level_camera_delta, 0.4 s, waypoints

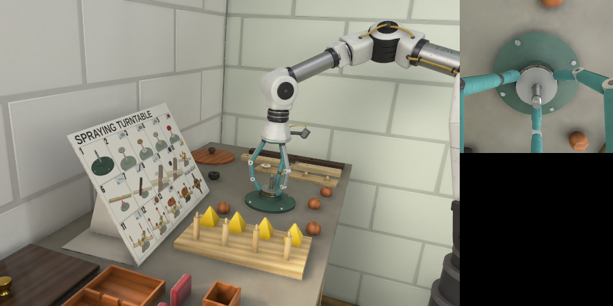R 143 424 1014, 0 100 0, -53 0 -85, 53, tips 0 -33 198, 28 17 199, -29 17 199. Base. Camera 1270, 2 30 95, 100 -5 0

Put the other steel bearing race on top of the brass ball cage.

R499500499500500500509t500494500i505503500m495502500
